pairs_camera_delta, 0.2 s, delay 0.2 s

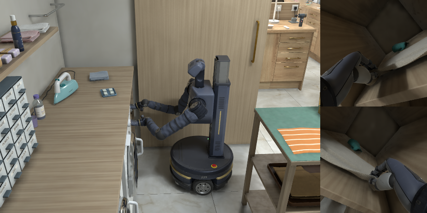R -325 76 2717, -54 76 36, -84 -46 -28, 0, tips 16 41 124, 22 56 127, 5 55 126, -12 43 120, -28 49 109. L -313 182 2509, -73 67 15, 65 60 46, 2, tips 15 -40 125, 21 -57 127, 4 -57 127, -12 -44 119, -28 -49 109. Base. Camera 1774, -1 -89 -45

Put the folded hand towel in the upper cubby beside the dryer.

R: position x=+0 y=+0 z=+0 rotation rx=+0.0 ry=+0.1 rz=+0.0 grip=+30 thumb thumb_x=-1 thumb_y=-19 thumb_z=+1 index index_x=-1 index_y=+17 index_z=+0 middle middle_x=-1 middle_y=+17 middle_z=+0 ring ring_x=-2 ring_y=+31 ring_z=+3 little little_x=-1 little_y=+19 little_z=+1 | L: position x=+0 y=+0 z=+0 grip=+27 thumb thumb_x=+0 thumb_y=+18 thumb_z=+0 index index_x=+0 index_y=-13 index_z=-2 middle middle_x=+0 middle_y=-14 middle_z=-1 ring ring_x=-1 ring_y=-29 ring_z=+3 little little_x=+0 little_y=-23 little_z=+0
